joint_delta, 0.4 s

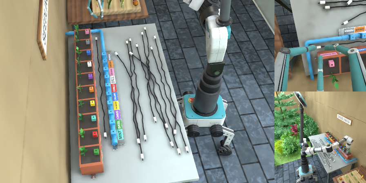R joints 118 28 -105 52 113 -99 -38, 740 -289 996, -8 8 -99, 47 88 3, 27, tips 0 -20 199, 17 10 199, -17 10 199. Torso joints 243. Base. Camera 507 1366 2294, 0 -62 -78, -100 1 0

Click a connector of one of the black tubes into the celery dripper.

R451477504434476525455500t500501500i500500500m500500500
